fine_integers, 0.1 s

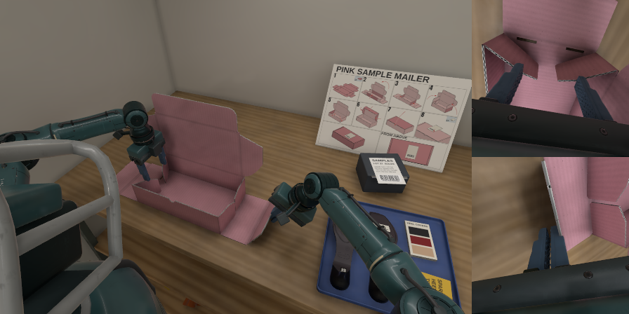R 498 -125 48, 3 54 -84, 1 84 54, 4. L 494 285 86, 2 0 -100, 100 -1 2, 73. Base. Camera 22 -297 695, 66 38 -64, 45 -89 -6
49781,-12484,4785,284,29895,8754,407,49387,28484,8566,22263,21936,299,7313,0,0,0

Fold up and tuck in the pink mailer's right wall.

49651,-10705,6425,472,29444,7451,2006,49494,28484,7606,22149,21899,310,7186,-5,4,1
